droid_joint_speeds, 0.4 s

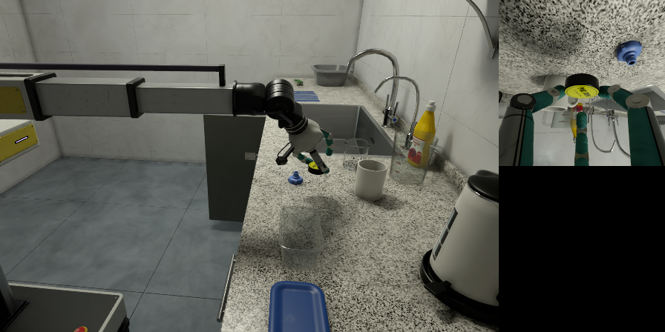R joints -4 201 201 25 -58 -102, 1013 152 938, 50 40 -77, -24 92 31, 51, tips 0 -36 147, 30 18 146, -26 14 146. Torso joints 648. Camera 900 -681 1305, -10 90 -43, 99 11 0

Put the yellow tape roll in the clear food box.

[0.00, -0.001, -0.001, 0.03, 0.02, -0.02, 0.75, 0.000, 0.000, 0.000, 0.000, 0.000, 0.000, 0.000, 0.000, 0.000, 0.100]
